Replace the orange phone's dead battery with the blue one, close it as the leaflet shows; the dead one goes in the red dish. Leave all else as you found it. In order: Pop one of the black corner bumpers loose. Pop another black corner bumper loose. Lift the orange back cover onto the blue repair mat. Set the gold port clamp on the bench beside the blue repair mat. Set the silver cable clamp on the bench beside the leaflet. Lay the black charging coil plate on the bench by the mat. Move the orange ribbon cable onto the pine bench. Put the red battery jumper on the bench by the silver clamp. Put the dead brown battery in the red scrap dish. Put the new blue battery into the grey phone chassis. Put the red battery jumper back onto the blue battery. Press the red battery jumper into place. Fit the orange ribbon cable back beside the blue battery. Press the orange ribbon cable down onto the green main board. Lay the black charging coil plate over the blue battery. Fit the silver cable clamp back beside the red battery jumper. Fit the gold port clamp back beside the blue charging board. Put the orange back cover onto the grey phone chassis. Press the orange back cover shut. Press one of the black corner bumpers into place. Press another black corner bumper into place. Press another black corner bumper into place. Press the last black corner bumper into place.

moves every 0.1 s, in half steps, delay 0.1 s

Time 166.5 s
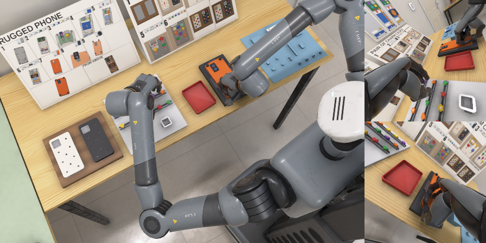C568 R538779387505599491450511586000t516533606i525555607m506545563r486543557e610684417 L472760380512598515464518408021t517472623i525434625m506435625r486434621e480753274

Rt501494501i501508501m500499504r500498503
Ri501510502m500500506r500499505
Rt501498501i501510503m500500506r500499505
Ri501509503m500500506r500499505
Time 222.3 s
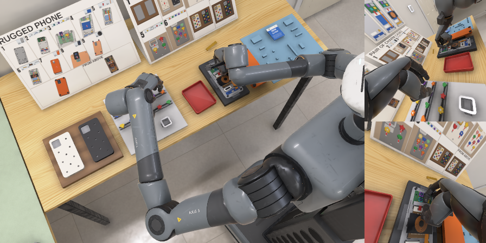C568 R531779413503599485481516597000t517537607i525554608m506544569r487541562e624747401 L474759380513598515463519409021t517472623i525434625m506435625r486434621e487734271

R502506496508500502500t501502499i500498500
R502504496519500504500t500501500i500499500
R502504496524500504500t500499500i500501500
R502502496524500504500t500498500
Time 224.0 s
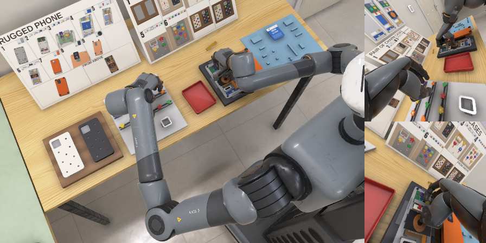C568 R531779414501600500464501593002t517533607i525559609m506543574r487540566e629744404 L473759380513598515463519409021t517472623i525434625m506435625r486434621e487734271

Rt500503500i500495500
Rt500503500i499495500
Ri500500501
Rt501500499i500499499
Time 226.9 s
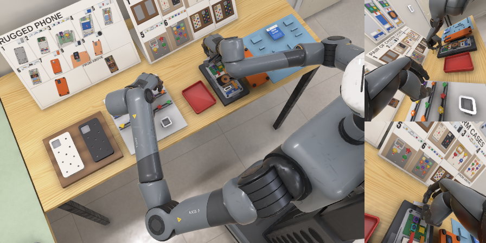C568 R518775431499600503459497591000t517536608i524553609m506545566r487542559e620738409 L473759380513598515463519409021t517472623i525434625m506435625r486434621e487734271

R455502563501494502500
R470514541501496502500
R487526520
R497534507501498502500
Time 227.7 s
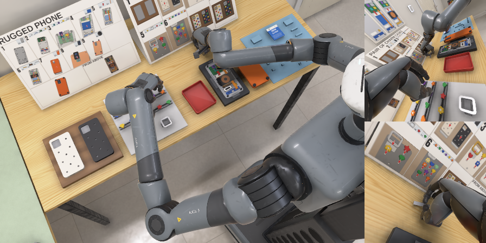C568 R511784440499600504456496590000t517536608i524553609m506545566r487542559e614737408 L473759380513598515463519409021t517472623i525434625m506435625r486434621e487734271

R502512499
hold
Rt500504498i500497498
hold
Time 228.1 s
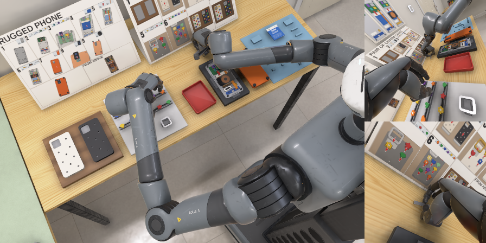C568 R512785440498600504456496590000t517536608i525554609m506545566r487542559e615738408 L474759380513598515463519409021t517472623i525434625m506435625r486434621e487734271

hold
R500502500t500502499i500498499
Rt500500501i500499500
Rt500499500i500501500
Rt500498500i500502500
Rt500497500i500503500
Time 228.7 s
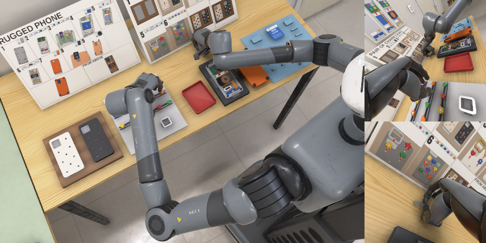C568 R512785440498600504456496590000t517536607i525554609m506545566r487542559e615738408 L474759380513598515463519409021t517472623i525434625m506435625r486434621e487734271

Rt500496500i500504500
Rt500493500i501509500m500499503r500499503
Rt500495500m500500505r500499505
Rm500500506r500499505
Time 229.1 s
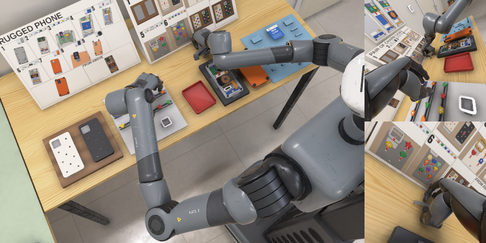C568 R512786440499600504456496590007t517530607i525563609m506544569r487541562e615738408 L473759380513598515463519409021t517472623i525434625m506435625r486434621e487734271

Ri500501500m500500505r500499504
Rm500500504r500499503
hold
Rm500500501
hold
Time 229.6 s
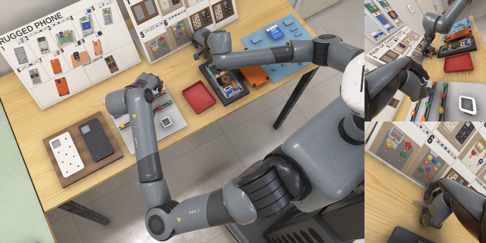C568 R512786440498600504456496590009t517529608i525564609m506544575r487540566e614738408 L473759380513598515463519409021t517472623i525434625m506435625r486434621e487734271

hold
R500486500497500499500t500494500i500506500
R500470500t501492500i501508500
R500464500497500499500
R502466499t500497500
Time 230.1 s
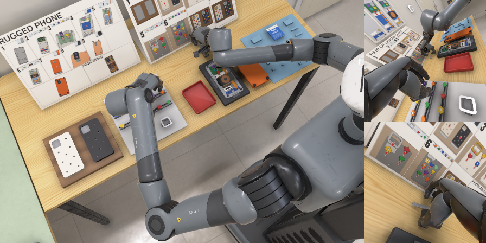C568 R511782440499600503456497590018t517523608i526570609m506544575r487540566e614737408 L473759380513598515463519409021t517472623i525434625m506435625r486434621e487734271

R511470488499502498500
R520476472499502498500e516498506
R537486447499504498500e531508499
R549496425499506498500e541522490
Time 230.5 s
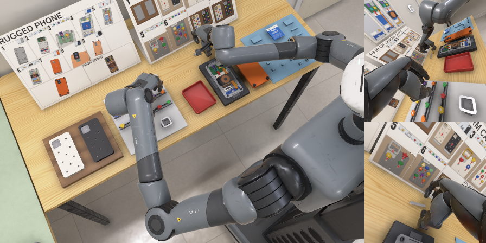C568 R516775434499600502457498590020t517521608i526572609m506544575r487540566e618737409 L473759380513598515463519409021t517472623i525434625m506435625r486434621e487734271

R555500416500506500500e542528484
R558500414499506498500e541528483
R558500414499506498500e537526480
R555502416499506498500e533524478
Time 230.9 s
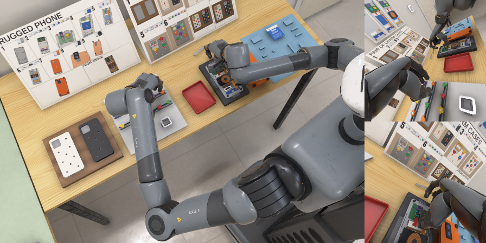C568 R528775415499600501461498592020t517521608i526572609m506544575r487540566e628743406 L473759380513598515463519409021t517472623i525434625m506435625r486434621e487734271

R545508430499506498500
R534514449
R517510472
R506504491
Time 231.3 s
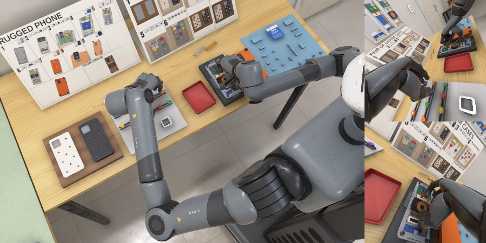C568 R536777404499600501464499593020t517521608i526572609m506544575r487540566e632746402 L474759380513598515463519409021t517472623i525434625m506435625r486434621e487734271

hold
hold
R500506500
R500510500
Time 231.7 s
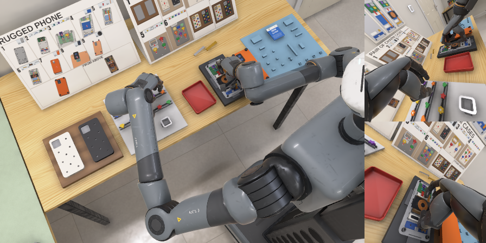C568 R536777404500600501464499593020t517521608i526572609m506544575r487540566e632746402 L473759380513598515463519409021t517472623i525434625m506435625r486434621e487734271

R500512500
R500512500
hold
hold
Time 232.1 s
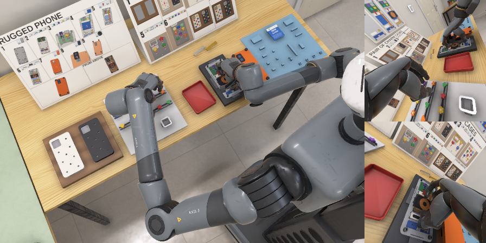C568 R536779404500600501464499593020t517521607i526572609m506544575r487540566e633747401 L474759380513598515463519409021t517472623i525434625m506435625r486434621e487734271

R498502504500502500500t500499500
R496502508
R494502509
R496502508503500501500i500501501
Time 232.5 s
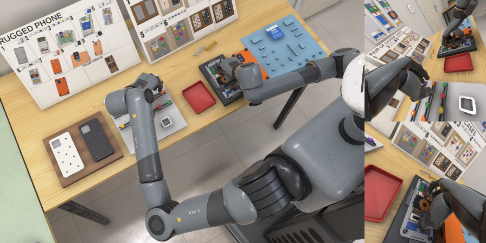C568 R535779405500600501465499594021t517520607i526571608m506544575r487540566e632747401 L474759380513598515463519409021t517472623i525434625m506435625r486434621e487734271

R496500505513500506500i500502501
R499498503525500510500
R501498502529500512500t501501500e506496506
R500500500528500510500i500499500
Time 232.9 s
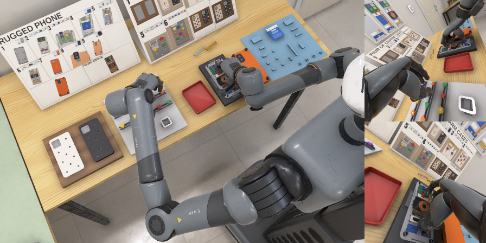C568 R535778405494599516465483592022t517519607i526573609m506544575r487540566e633746402 L474759380513598515463519409021t517472623i525434625m506435625r486434621e487734271

R499502503519500507500i500499500
Rt501502501
hold
hold
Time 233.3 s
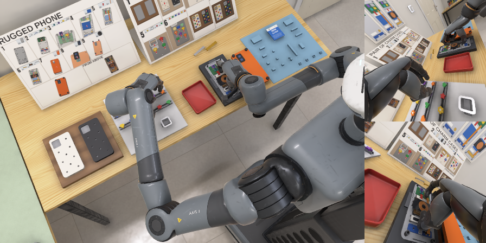C568 R535778405490597523465475590022t517519608i526572609m506544575r487540566e633746402 L474759380513598515463519409021t517472623i525434625m506435625r486434621e487734271

R501508502489500495500t501497501i500505500
R503510501477500491500
R502510499473500489500t501496501
R502508496473500489500t500495501
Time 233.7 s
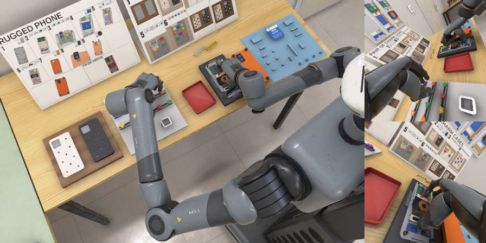C568 R535779405495599513465486593024t518519607i527576609m506544575r487540566e633746402 L473759380513598515463519409021t517472623i525434625m506435625r486434621e487734271

R502504496484500494500t500495501
hold
R502502499
Rt500497500
hold
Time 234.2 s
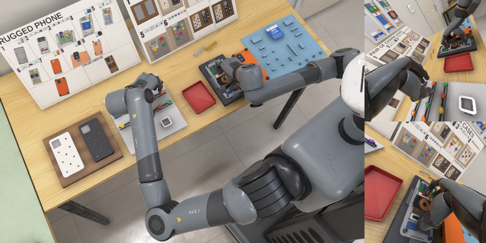C568 R536779404498600503464497593029t518515608i527577609m506544575r487540566e633747401 L473759380513598515463519409021t517472623i525434625m506435625r486434621e487734271

Rt499498500
Rt499501500i500497500
Rt499504500i499495500
Rt499504500i499495500
Rt500505500i500495500
Rt500504500i500495500
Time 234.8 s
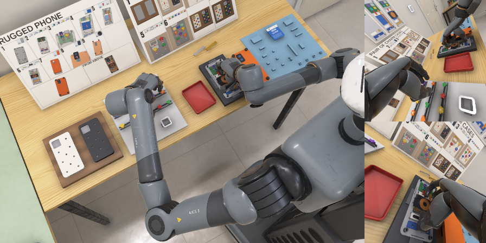C568 R536779404498600503464497593023t517518608i526572609m506544575r487540566e633747401 L473759380513598515463519409021t517472623i525434625m506435625r486434621e487734271

Rt500503500i499495500
Rt500503500i500499500
Rt500503500
Rt500499500i500498499
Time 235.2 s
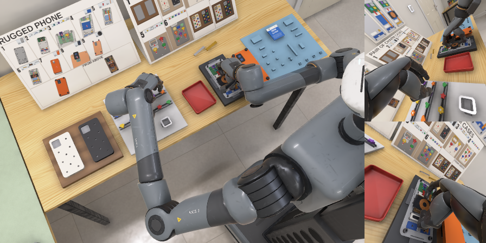C568 R536779404498600503464497593018t517522608i526569609m506544575r487540566e633747401 L473759380513598515463519409021t517472623i525434625m506435625r486434621e487734271

Rt500501499i500495498m500500499r500500499
Rt500502499m500500497r500500498
Ri499495498r500500497
Rm500500497r500500497
Rm500500497
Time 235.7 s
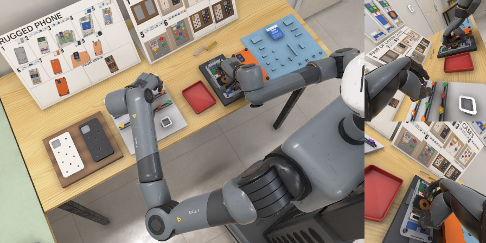C568 R536779404498600503464496593017t517523607i526568609m506544572r487540564e633747401 L474759380513598515463519409021t517472623i525434625m506435625r486434621e487734271

Rr500501498
hold
hold
R500498500
R500496500
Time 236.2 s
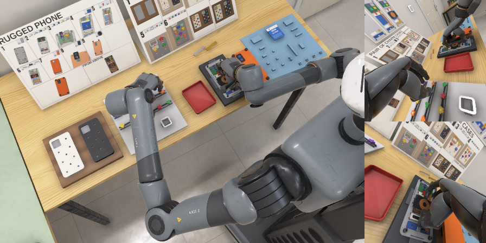C568 R536779404498600503464497593017t517523607i526568609m506544569r487541562e633747401 L473759380513598515463519409021t517472623i525434625m506435625r486434621e487734271

R500490500
R500486500e494492506
R500482500
R500482500
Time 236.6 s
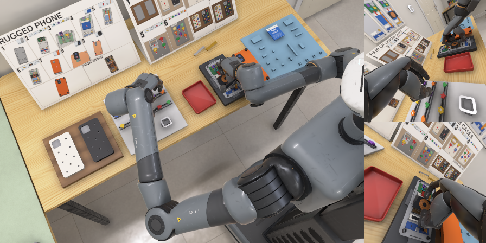C568 R536777404498600503464497593016t517523607i526567609m506544569r487541562e632746402 L473759380513598515463519409021t517472623i525434625m506435625r486434621e487734271

R500488500
R500496500499500498500
hold
hold
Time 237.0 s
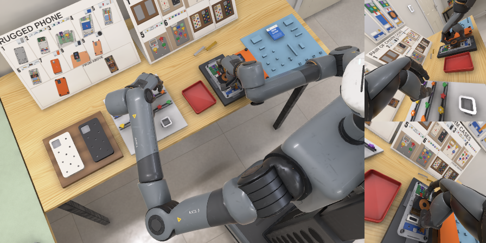C568 R536775404499600503464497593016t517523607i526567609m506544569r487541562e632746402 L473759380513598515463519409021t517472623i525434625m506435625r486434621e487734271

R503492522503500501500
R505486547
R507490572
R507496591
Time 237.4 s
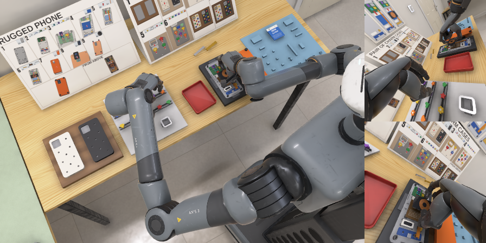C568 R536773411499600504464496593016t517523607i526567609m506544569r487541561e634743405 L473759380513598515463519409021t517472623i525434625m506435625r486434621e487734271

R508500600e525472524
R508500600e521470525
R508498600e517474522
R507500598e514476517
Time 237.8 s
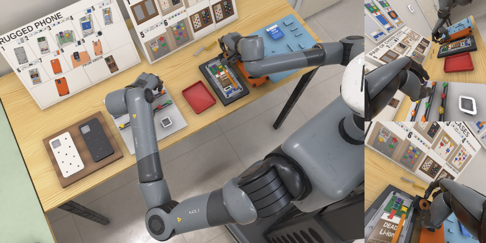C568 R538773430499600503464496593016t517523607i526567609m506544569r487541561e638739409 L473759380513598515463519409021t517472623i525434625m506435625r486434621e487734271

R507502591
R507508577501498502500
R505520547
R502532518
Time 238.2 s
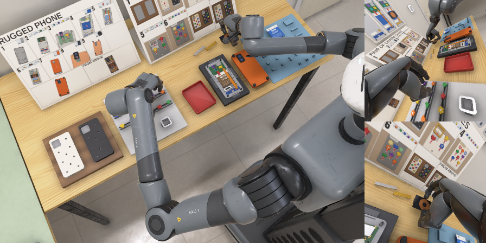C568 R540775451499600503463496593016t517523607i526567609m506544569r487541561e640734412 L473759380513598515463519409021t517472623i525434625m506435625r486434621e487734271

R501538502
R500536500
R499530498
R499524498
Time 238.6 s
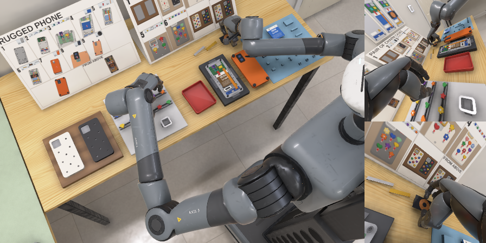C568 R540782452499600504463496593016t517523607i526567609m506544569r487541561e639736410 L473759380513598515463519409021t517472623i525434625m506435625r486434621e487734271

R502516499
R502512499
hold
hold
